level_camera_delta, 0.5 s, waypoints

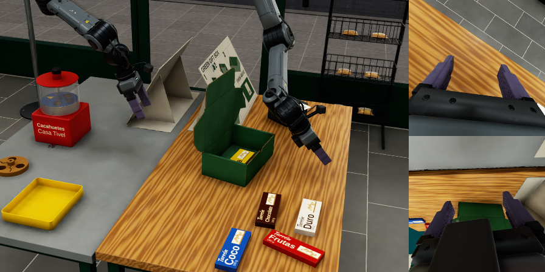R -194 772 1647, 40 92 -4, 10 1 100, 94. L 408 864 1518, 62 78 10, 15 0 -99, 82. Base. Camera 948, 1 47 88, 100 -2 0

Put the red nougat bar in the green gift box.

L500500500500500500500 B502539450
